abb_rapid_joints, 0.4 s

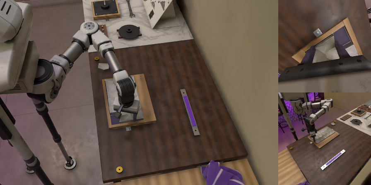R joints -64 94 92 135 88 85 35, 579 -21 40, 0 -1 -100, -96 27 0, 63. Torso joints 635. Base. Camera 574 -752 1154, 5 62 -78, 100 -8 0
MoveAbsJ [-64.2,94.3,92.2,135.2,88.3,85.0,35.1], vmax, fine, tool0;
g_MoveTo 63.4;
Set_torso [635.4];
Set_base [0.0,0.0,0.0];

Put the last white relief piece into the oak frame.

MoveAbsJ [-64.3,94.7,91.3,135.3,87.3,85.3,35.1], vmax, fine, tool0;
g_MoveTo 75.4;
Set_base [-0.1,0.1,0.0];
